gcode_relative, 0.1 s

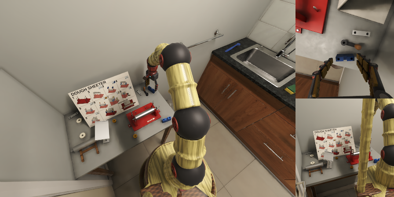R 683 -74 924, 0 0 -100, 87 49 0, 85. Base. Camera 47 169 1733, 54 -18 -82, -31 -95 0

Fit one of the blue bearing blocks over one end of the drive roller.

G91 G1 X0.1 Y0.3 Z-6.3
